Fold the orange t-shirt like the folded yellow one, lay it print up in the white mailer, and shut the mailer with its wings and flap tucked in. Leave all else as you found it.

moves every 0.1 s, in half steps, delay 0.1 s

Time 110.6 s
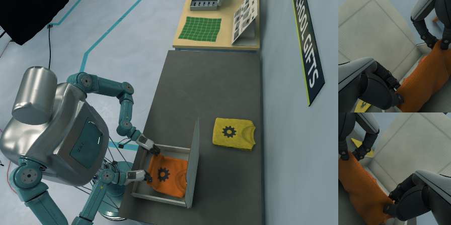C554 R432780348536593502593464505002t519536625i523554627m504551626e363741278 L440780383532593483418537544004t513465625i521446626m503447627e395750476

R477504506500500508500e502496500 L477504506504500509500
R475506506499500511500 L475506506505500511500
R476508504499500513500 L477508506507500511500
R479512505499500515500 L479512505507500513500
R479514505500500516500 L479514505508500515500
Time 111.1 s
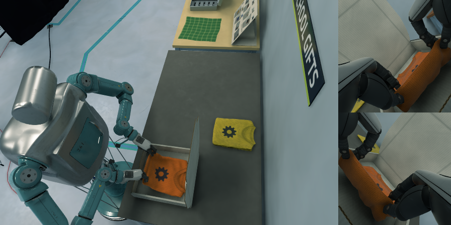C554 R426782349528596502596472505002t519536625i523554626m504551626e363740278 L434782385524596487415528545004t513465625i521446626m503447626e394751475

R483514504499500519500 L483514504508500517500
R486516503499500519500 L486516503508500517500
R492520502499500519500 L492520502510500516500
R496522501499500521500 L496520501511500518500
R500522500499500521500 L500522500511498518500
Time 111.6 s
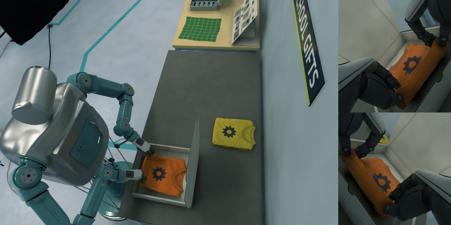C554 R421787351509600501599491505002t518536625i523554626m504551626e365741280 L429787386508600496412509547004t513465625i521446625m503448626e396751472

R502522500499500519500 L502522500509498518500
R506522499498500517500 L504522499508500517500
R508520498500500516500 L508522500508500515500
R508516498499500515500 L510516498507500511500
R507510496500500508500 L508510498504500507500
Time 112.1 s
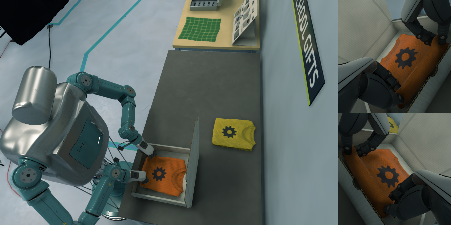C554 R422792351494600500600506505002t518536625i523554626m504551626e368741282 L430792386495600503412494547004t513465625i521446625m503448626e398751469

R505506497499500504500 L504506501
L502504501500500502500
hold
hold
hold
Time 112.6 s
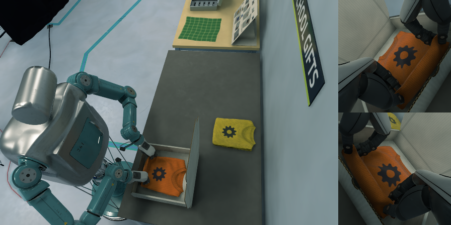C554 R422794351491600500599509505002t518536625i523554626m504551626e370740283 L430794385492600504412491547004t513465625i521446625m503448626e399751467

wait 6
Rt499520493i497486495m500495497 Lt504479493i500511496m501507497
Rt498508496i498498498m500505499 Lt503492497i500500499m501497499
Rt497490499i499515501m500519501 Lt502509499i500484500m501485499
Rt497481499i499522499m500522500 Lt502518499i499478500m501481499
Rt498479500i499521498 Lt500520500i500479500m500484499
Rt499488500i499511498m500510499 Lt500512500i500490500m500488500
Rt500496500 Lt500504500
